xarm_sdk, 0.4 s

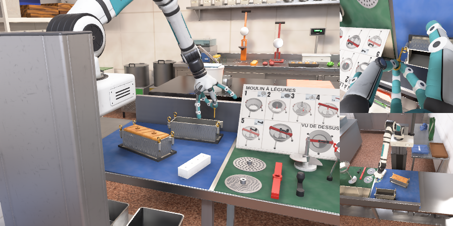R 692 -208 193, 22 -37 -90, 83 55 -2, 0, tips 0 -6 145, 90 -29 145, 6 7 147, -5 7 148, -89 -29 145. Base. Camera -588 -529 552, 88 37 -29, 38 -92 -2
arm.set_servo_cartesian([691.8, -208.0, 193.4, -178.9, 25.3, 124.1])
arm.set_gripper_position(0)
arm.move_thumb(0.0, -5.9, 144.6)
arm.move_index(89.6, -29.1, 144.8)
arm.move_middle(5.6, 7.5, 147.2)
arm.move_ring(-5.3, 6.9, 147.6)
arm.move_little(-89.0, -29.2, 144.9)
base.move(0.0, 0.0, 0.0)

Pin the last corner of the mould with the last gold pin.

arm.set_servo_cartesian([781.1, -212.4, 185.3, -186.0, 30.1, 100.5])
arm.set_gripper_position(131)
arm.move_thumb(0.0, 19.5, 124.0)
arm.move_index(89.6, -29.2, 144.8)
arm.move_middle(-11.5, -16.8, 125.0)
arm.move_ring(12.6, -17.2, 123.8)
arm.move_little(-89.1, -29.1, 144.9)
